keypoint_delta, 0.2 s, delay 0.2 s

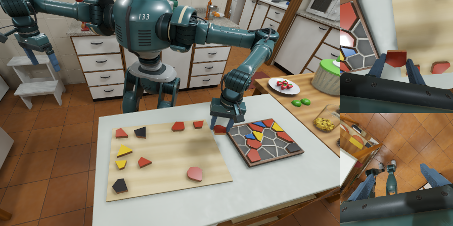R -495 360 636, 0 100 0, -93 0 37, 110. L 216 481 430, 0 100 -1, -98 0 18, 49. Base. Camera 1441, 3 69 72, 100 -5 0

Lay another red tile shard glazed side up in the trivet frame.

R500500500 L545500497523500535477500468 B500500500
